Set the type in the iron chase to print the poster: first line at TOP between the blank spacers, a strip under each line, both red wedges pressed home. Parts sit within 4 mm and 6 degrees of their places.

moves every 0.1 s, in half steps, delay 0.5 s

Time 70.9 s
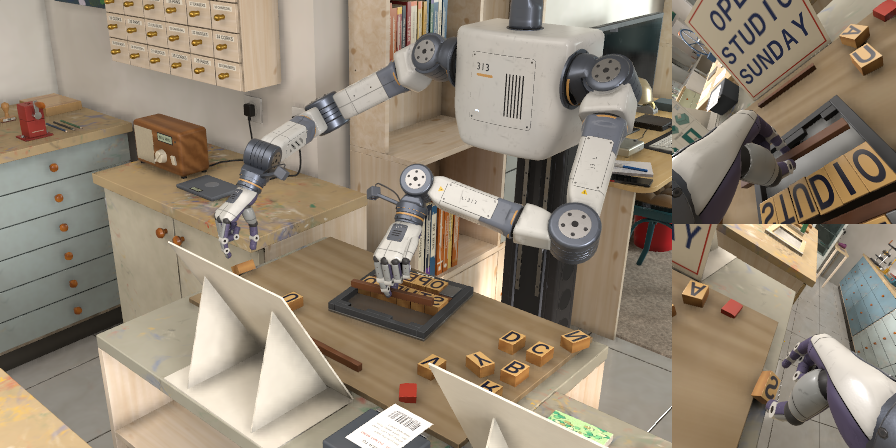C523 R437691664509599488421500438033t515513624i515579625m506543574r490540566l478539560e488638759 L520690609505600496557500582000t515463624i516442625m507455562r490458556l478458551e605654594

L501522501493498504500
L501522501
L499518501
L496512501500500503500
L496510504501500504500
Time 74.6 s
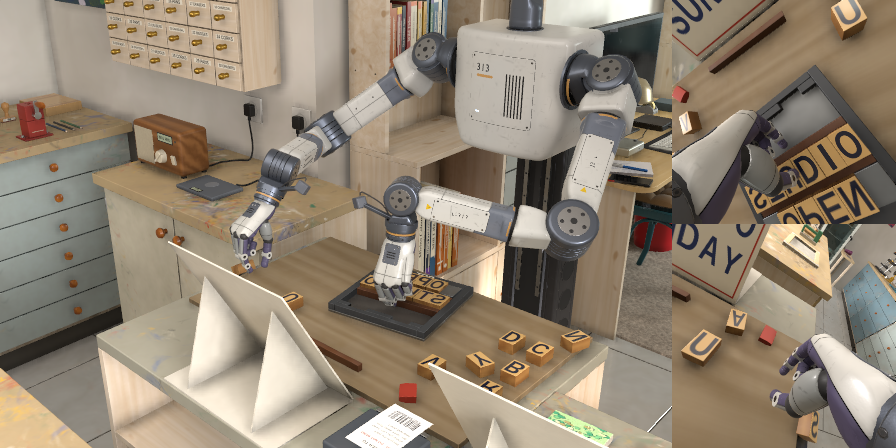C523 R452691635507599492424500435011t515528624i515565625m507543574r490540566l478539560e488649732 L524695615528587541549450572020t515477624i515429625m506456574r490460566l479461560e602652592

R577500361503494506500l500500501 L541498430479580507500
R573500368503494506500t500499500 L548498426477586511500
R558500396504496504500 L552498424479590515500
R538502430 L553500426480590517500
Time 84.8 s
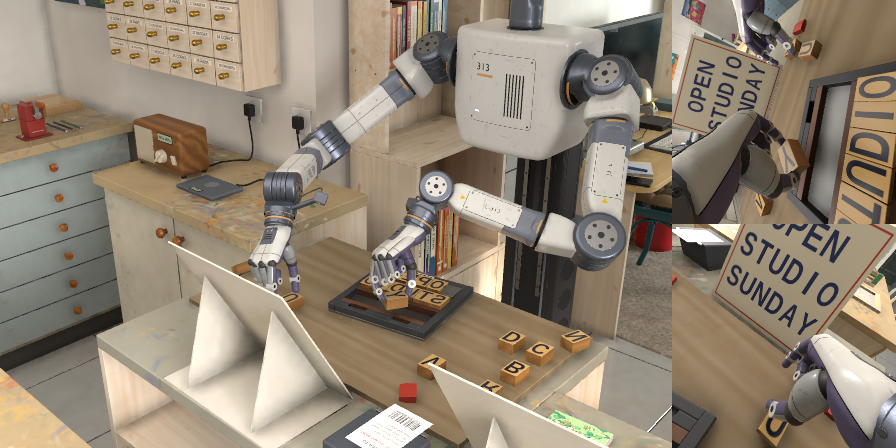C523 R459690607527595483451499413033t515514624i515580625m506544574r490540566l479539559e485644712 L518688603513593466593500537025t515480624i515426625m506455563r490458556l478458551e607661600

L476508524500476500500e456472523
L487508513500486500500e477482511
L496504504e490488498
Le497494494
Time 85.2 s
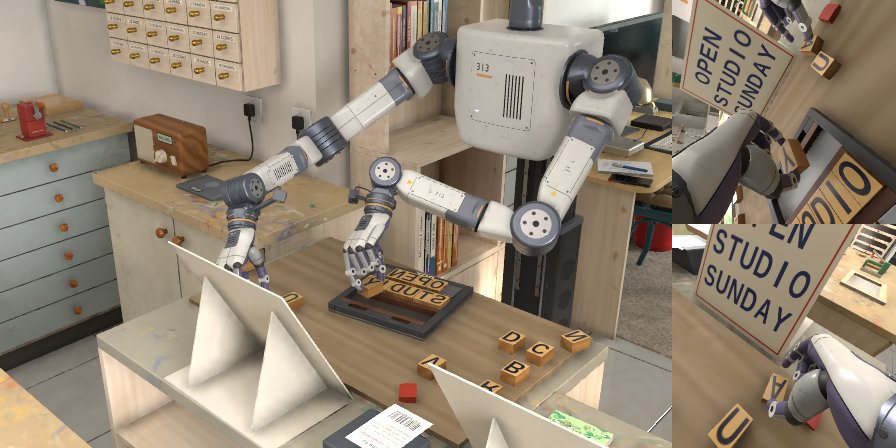C523 R450691607533593482452500412033t515514624i515580625m506544574r490540566l479539559e485642709 L507688616527593474569500572025t515480624i515426625m506455563r490458556l478458551e585656614

hold
hold
hold
R501506501 L499504499
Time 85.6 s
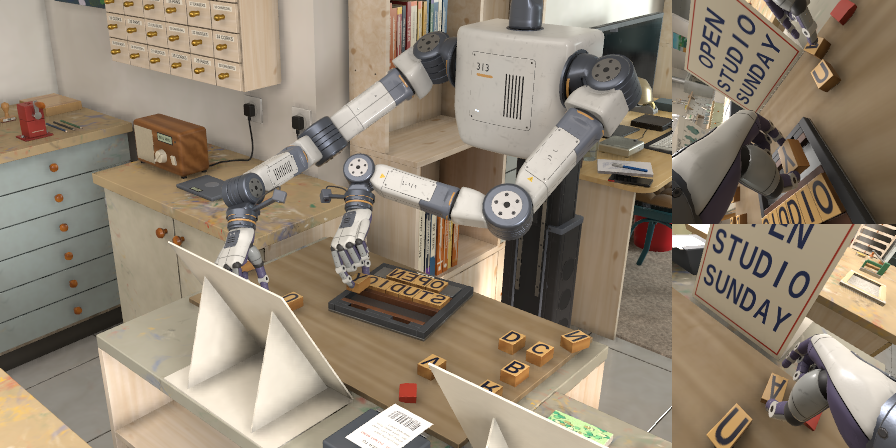C523 R450691607533593482452500412033t515514624i515580625m506544574r490540566l479539559e485642709 L503689621531593478557500582025t515480624i515426625m506455563r490458556l478458551e578651617

R501514501 L499508499500502500500e499494490
R500526500 L499516499501502499500e499492487
R500534500 L499522496504502496500e497490489
R500530500 L497526497507502496500e497492494
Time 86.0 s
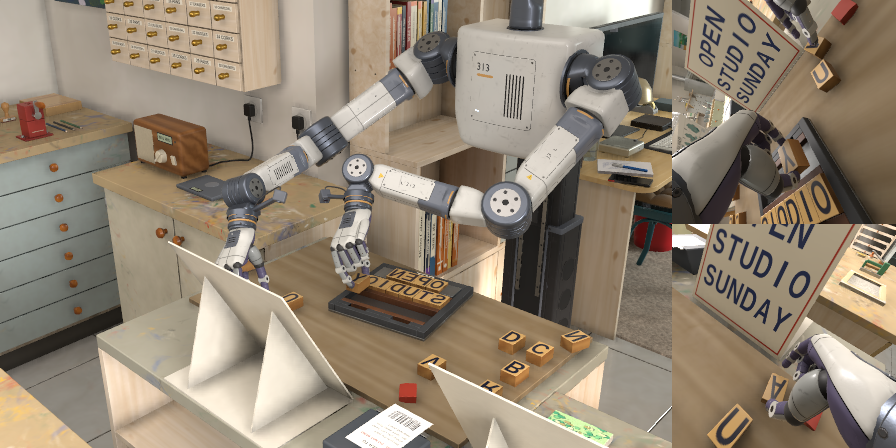C523 R450691607533593482452500412033t515514624i515580625m506544574r490540566l479539559e485642709 L503689621531593478557500582025t515480624i515426625m506455563r490458556l478458551e578651617

R500520500t500506500i500495500 L496524499507500496500e494492497
L494514503506500497500e493490498
R500504500i500495500 L494506503t500487498i501513498e492488497
Rt500499500i500499500 Lt500496499i500504499e493488493
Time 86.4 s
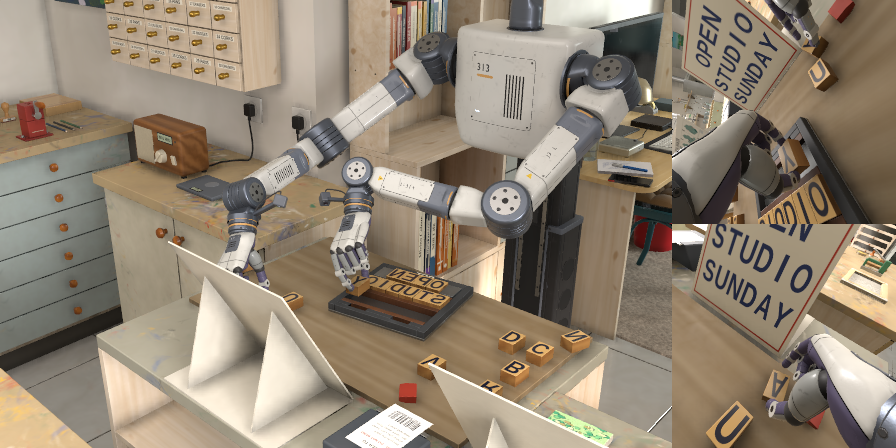C523 R450696607533593482452500412033t515514624i515580625m506544574r490540566l479539559e486643708 L503692620532593479558498581025t515480624i515426625m506455563r490458556l478458551e578650615

Rt500504500i500494500 Lt500501500i500499500
R500498500t500511498i501488498m501500497r500500497l501501498 L499496499t500503500i500497500e496488490
R501490501t501517497i502483497 L499490499e495484486
R507468502m500500497r500500497l501500497 L503480497500506500500e499478473
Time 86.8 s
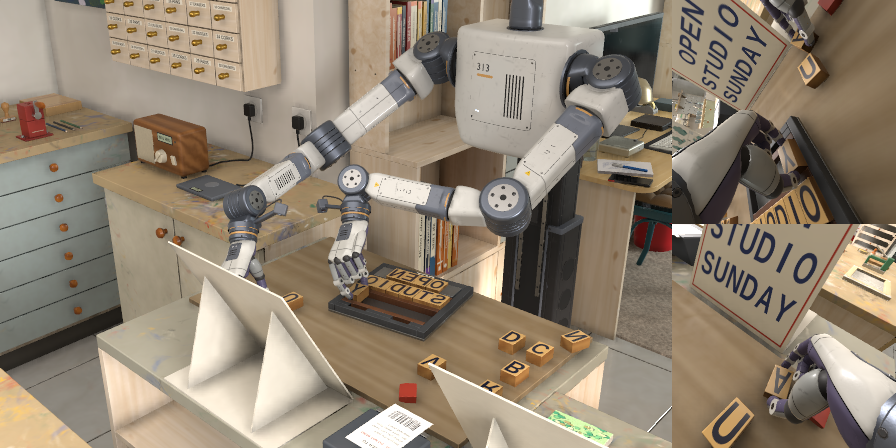C523 R451698607533593482452500412027t515518624i515576625m506544574r490540566l479539559e487644707 L502695620534593483558494581025t515480624i515426625m506455563r490458556l478458551e576648614

R523448503t501518497i501483496m500500497r500500497l500500498 L511474495501514501500t500503500i500498500m500501503r500501502l500501501e506472455
R561446508499502499500i501483496m500500497r500500497l500500498 L529478483501534504500m500500506r500503503l500500503e535474424
R602462516500504500500m500500497r500500497l500500498 L547490474504554504500m500500506r500502506l500501503e572486402
R637482520500506500500m500500497r500500497l501501498 L567498463507574504500m500500506r500501504l501502506e609490386
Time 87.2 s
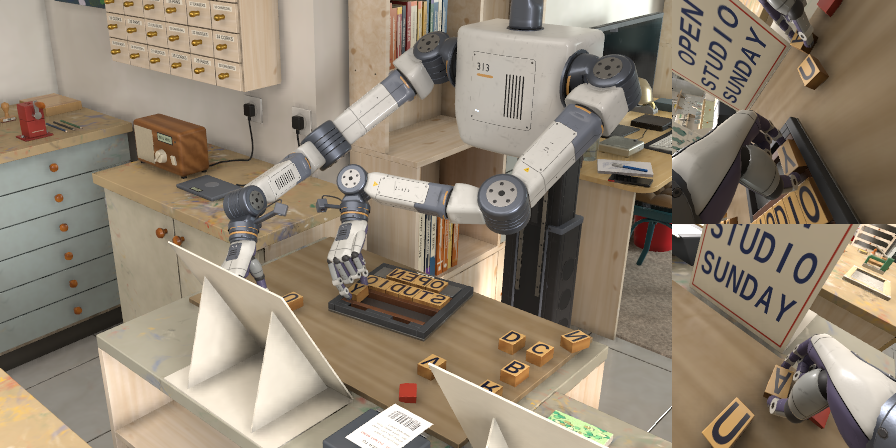C523 R451698607533593482452500412025t515519624i515574625m507544572r490540564l479540558e487644708 L502694620533593482558494581029t515483624i515423625m506455563r490458556l478458551e575646612

R654492521500508500500 L576500457508588506500m500501505r500500503e637480380
R660498521499508499500m500500497r500501497l500501498 L580500453511594506500m500501504r500500502l500500503e653466388
R657500521499508499500 L580500453513596504500r500500502l500500502e656450402
R640504520500506497500 L580500453513598502500r500500502e650434419
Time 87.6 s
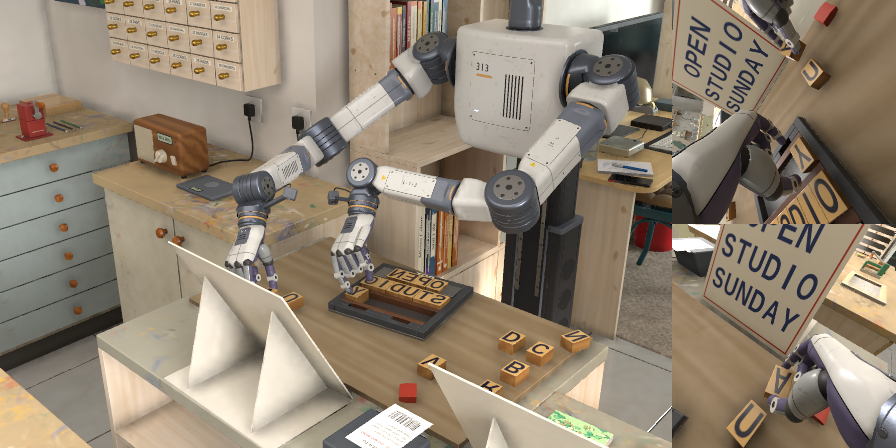C523 R461689609532593481451500413024t515519624i515574625m506544568r490540560l479540555e485645717 L506691617527593477575495566032t515485624i515421625m506456568r490460559l478459553e582641599

R614506514500506497500m500501498r499501499l500501499 L577500453511596500500m500500501r500500502e631422437
R571506509 L566498456511582500500r500500502
R532504505 L553498463511568500500
R507502502500500500500r500502499l500500499 L544498465509560497500
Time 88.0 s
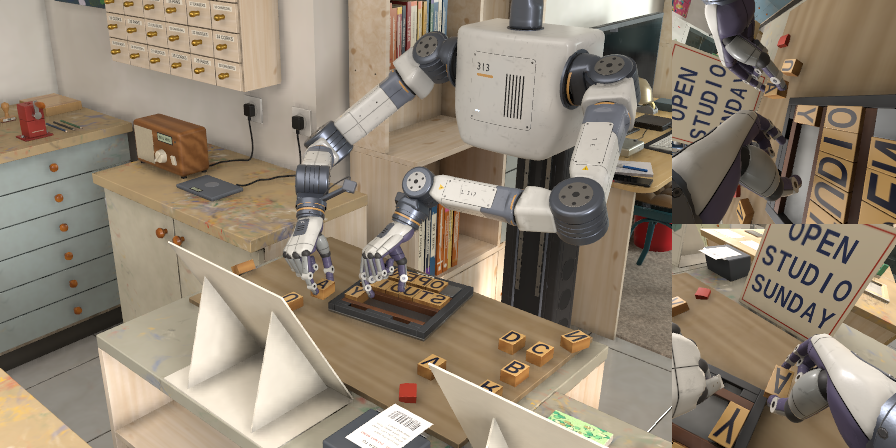C523 R492688613531593479446499416024t515520624i515574625m506544565r491541557l479541552e490652727 L521691608507596472599495509032t515486624i515421625m506457573r490460563l478460558e610635577

R503502500 L542500465507558496500
L542500465507556496500
L543500467507558496500e520488497
L549500464506566494500e511498500
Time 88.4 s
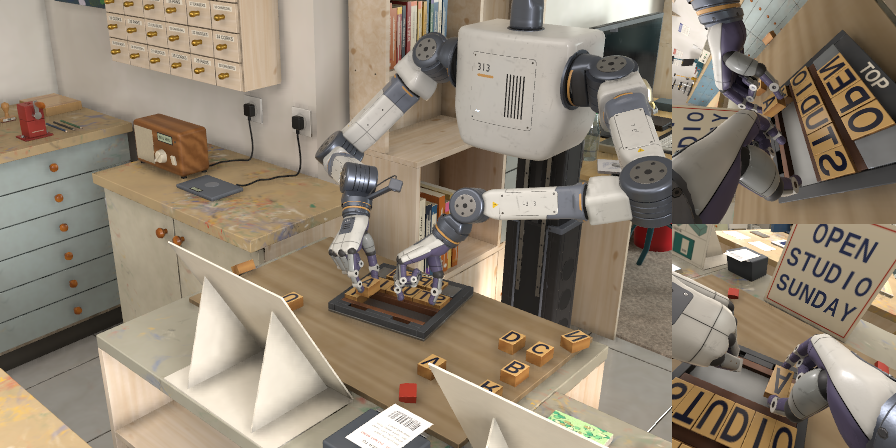C523 R509689615531593478443499418025t515519624i515574625m506545563r490542556l478542552e495657728 L535691600493598479588496453032t515486624i515421625m506457574r490460566l478460559e631620567

L557500458507580493500e501506501
L567500454507592490500e490506501
L571500453506596489500e475500500
L571498450503598489500e463496499
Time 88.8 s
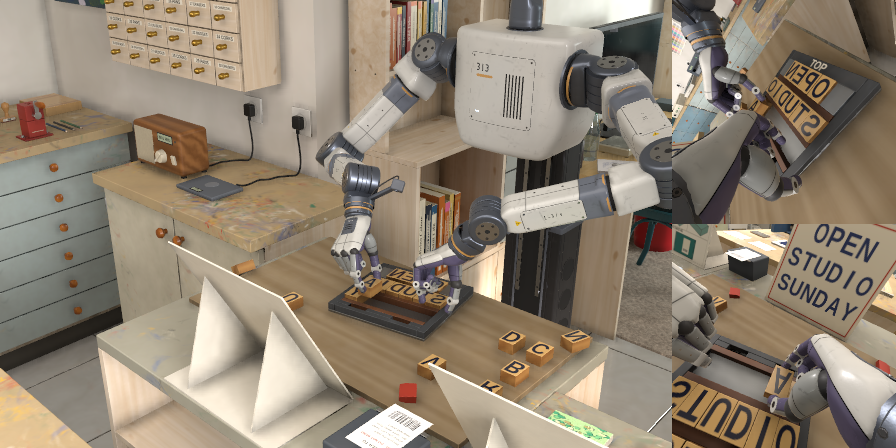C523 R509689615531593478443499418025t515519624i515574625m506545563r490543556l478542551e496658728 L543691594489599487563497422032t515486624i515421625m506457574r490460566l478460559e636614565

L571500450500598489500e460492499
L569500453497594489500e463490499
L563502458496586487500e472488500
L553502465495570489500e479486498
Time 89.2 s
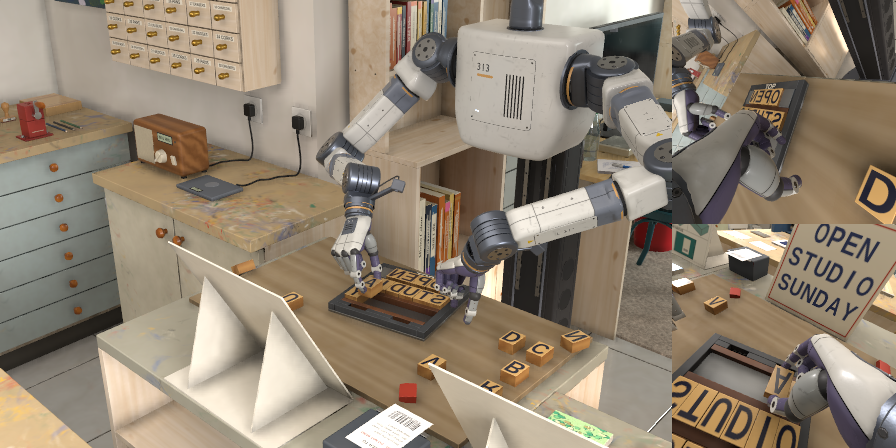C523 R509689615531593478443499418025t515519624i515574625m506545563r490543556l478542551e496658728 L556691585490599497509498400032t515486624i515421625m506457574r490460566l478460559e635614565

L534504478496546493500e484490498
L517504486496526496500e492496500
hold
L501502499499504499500
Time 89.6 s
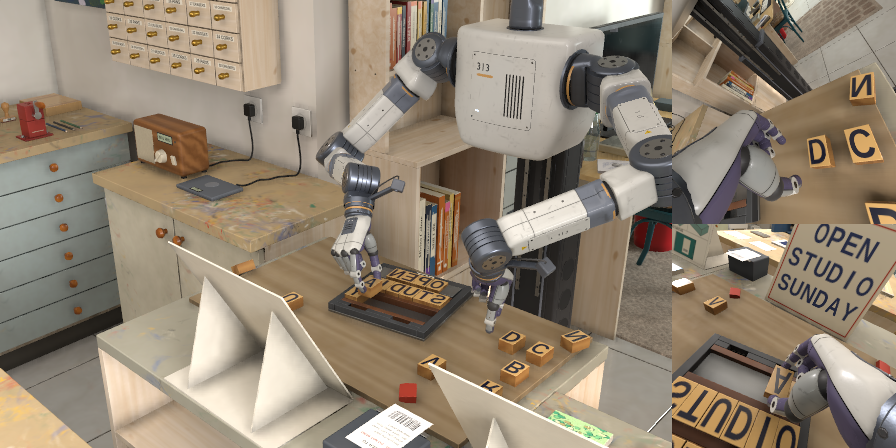C523 R509689615531593478443499418025t515519624i515574625m506545563r490543556l478542551e496657728 L570691576496600502447500415032t515486624i515421625m506457574r490460566l478460559e629613565

hold
hold
L500490500
L500476500
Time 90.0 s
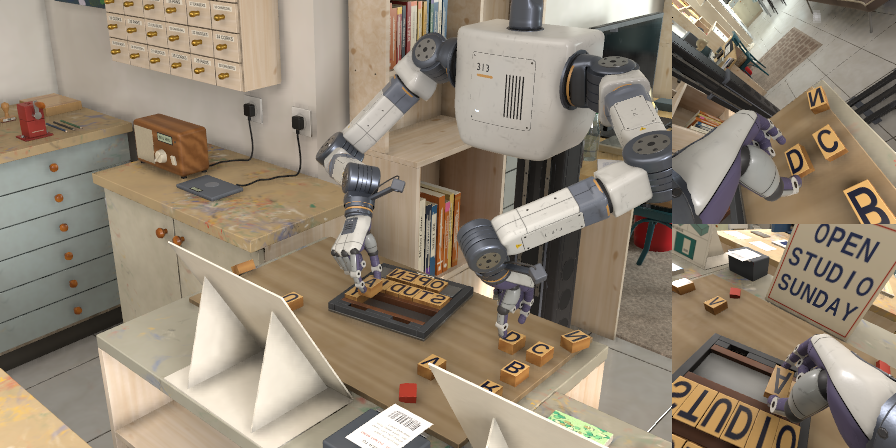C523 R509689615531593478443499418025t515519624i515574625m506545563r490543556l478542551e496658728 L575691573500600500430500429032t515486624i515421625m506457574r490460566l478460559e628611565

L500450500
L500430500
L500430500
L500446500
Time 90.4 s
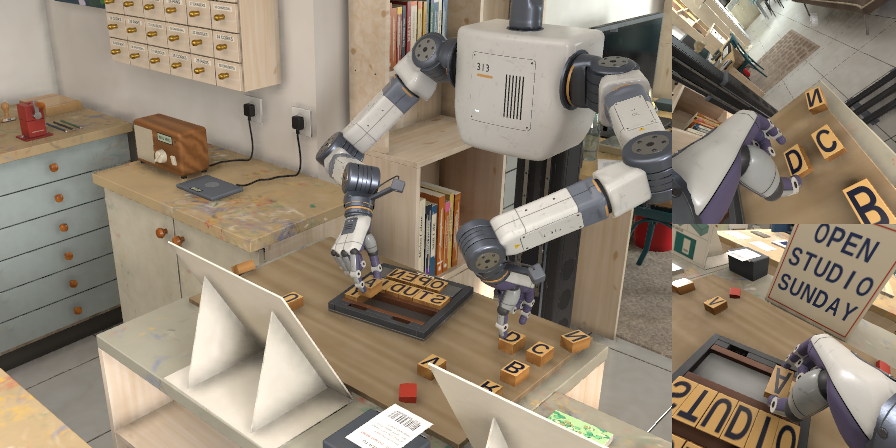C523 R509689615531593478443499418025t515519624i515574625m506545563r490543556l478542551e496658728 L575691573500600500429500429032t515486624i515421625m506457574r490460566l478460559e627611565

L500470500
Rt500518496
hold
hold
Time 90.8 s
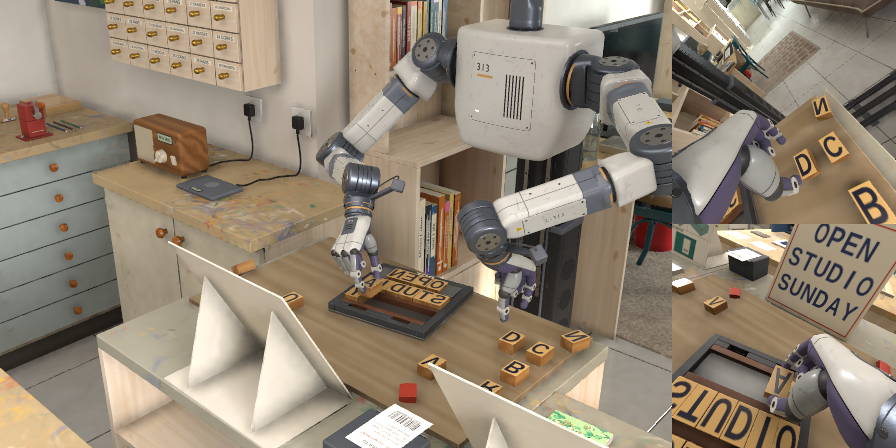C523 R509689615531593478443499418025t515519624i515574625m506545563r490543556l478542551e496658728 L575679573500600500429500429032t515486624i515421625m506457574r490460566l478460559e630606564

hold
L500502503
L497504506500502500500e500522503
L494504506e503540506
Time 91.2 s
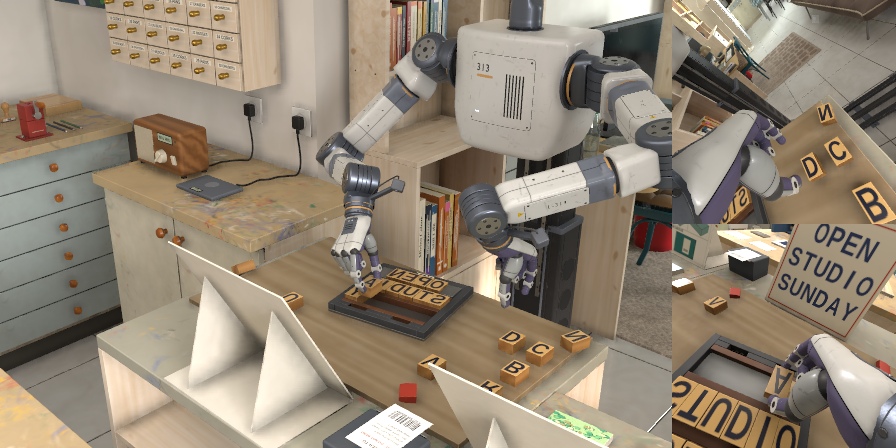C523 R509689615531593478443499418025t514520624i515574625m506545563r490543556l478542551e496658728 L575675573500600500429500429032t515486624i515421625m506457574r490460566l478460559e631605564

L496506504e506554509
L500508500e510556510
L504508499e511554511
L506506497500498500500e511546511
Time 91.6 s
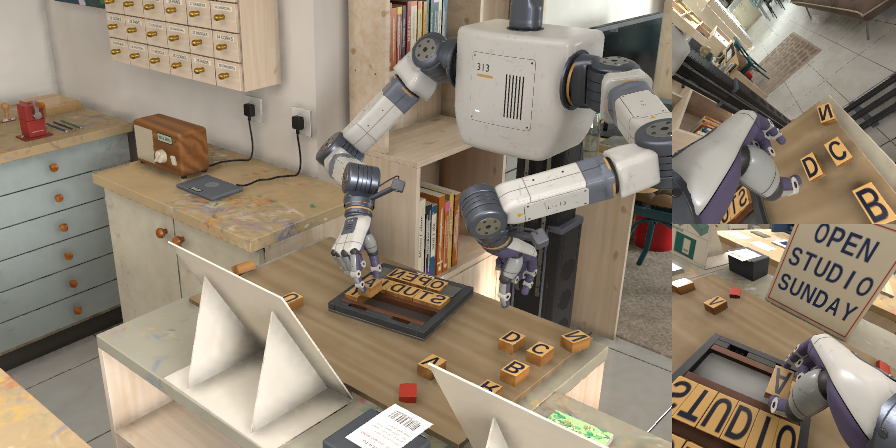C523 R509689615531593478443499418025t514520624i515574625m506545563r490543556l478542551e496658728 L575676574500600500429500430032t515486624i515421625m506457574r490460566l478460559e631606564

L504504499e508530509
L504502499499498499500
hold
L500500500
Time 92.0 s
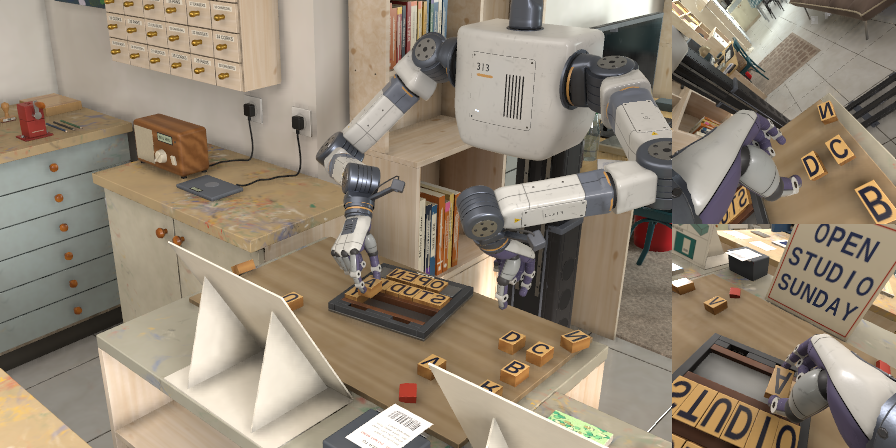C523 R509689615531593478443499418025t514520624i515574625m506545563r490543556l478542551e496658728 L575677574500600500429500430032t515486624i515421625m506457574r490460566l478460559e632617566

hold
hold
R501504501 L500506500
R501508501501498499500 L499516501e499496499
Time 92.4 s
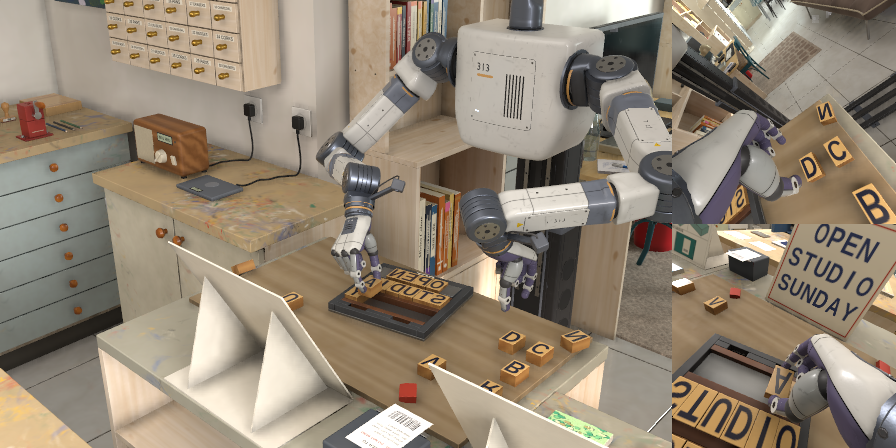C523 R509689615531593478443499418025t514520624i515574625m506545563r490543556l478542551e496658728 L575678574500600500430500429032t515486624i515421625m506457574r490460566l478460559e633621567

R501516501506498497500 L500540503501500501500e494492497
R500522500507500496500 L499562501e490492498
R499524499509500494500 L499578501e487510504
R496522499509500494500 L500578500e484522507
R494514500 L500562500
R494508503t501513498i502487498 L500538500
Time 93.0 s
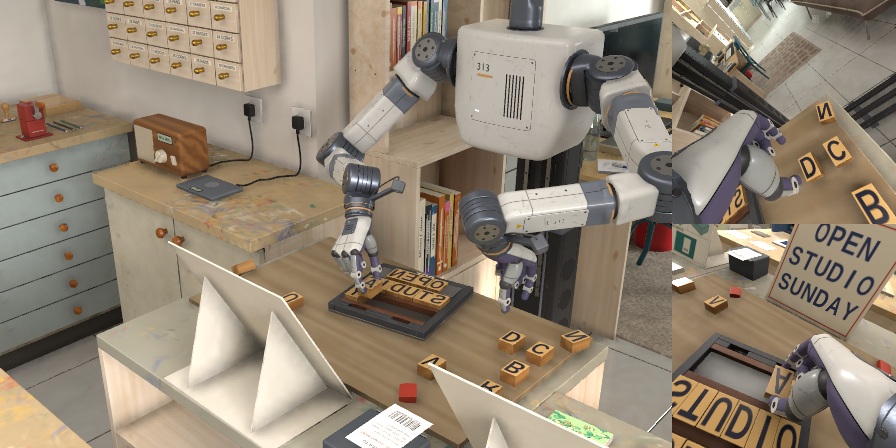C523 R509690616531593479444500417025t514520624i515574625m506545563r490543556l478542551e496658728 L575680574500600500430500429032t515486624i515421625m506457574r490460566l478460559e633620567

R496502501t501505499i501496499 L500516500
Rt500499500i500501500 Lt500495500i500505500
R499498499t499497500i499503500 L500502500
R497492500t499497500 Lt500495500i500505500
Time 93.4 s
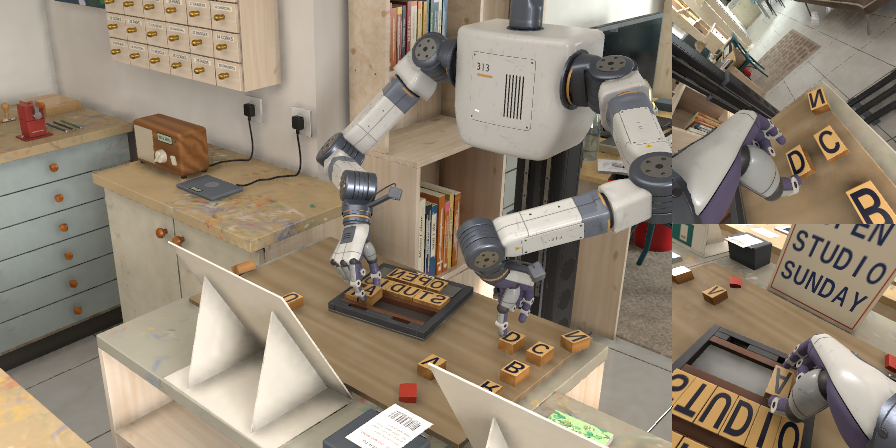C523 R509695616535593484444507417025t514520624i515574625m506545563r490543556l478542551e496658726 L575695574500600501430500429032t515486624i515421625m506457574r490460566l478460559e630623568

R490480507 L499502501t500501500i501500500
R476472518501502501500t500497500i500503500m500499502r500499502l500499501 Lt501495499i501506499m500500499r500500499
R443478539503508506500m500499506r500498504l500499504 L500498500t501488498i502513498m500500497r500500497l501500498
R409490561503512509500t501498500i501502500r500497505l501498506 L500490500500498500500t502483497i502517497
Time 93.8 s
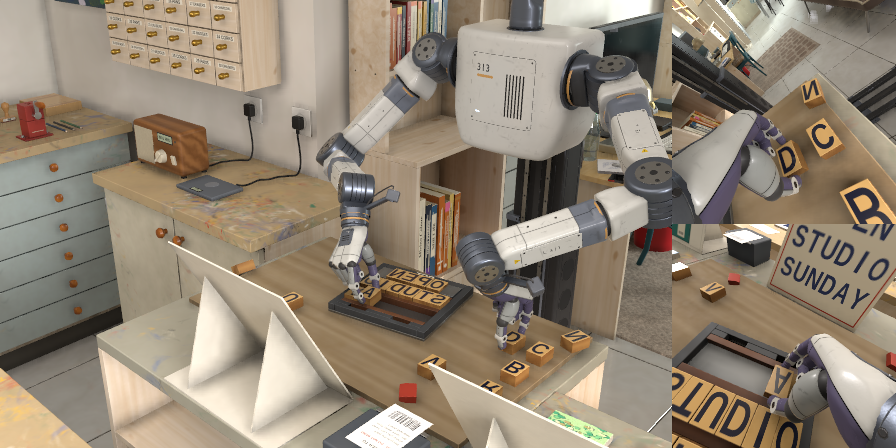C523 R508695616535593484444507417027t515518624i515576625m506545563r490543556l478542551e496658726 L575698574500600500430500429029t515484624i515423625m506457574r490460566l478460559e630624568

R384498579504514510500m500500506r500499506 L497468503500496500500m500500497r500500497l501500497
R374498586504514510500m500500506l500500502 L493448504500490500500t501482497i501516497m500500497r500500497
R370498587505516511500r500501503l500500502 L483446511500470500500m500500497l500500498
R370500587505516511500m500500503r500500502e481448569 L470460518500450500500m500500497r500500497l500500498
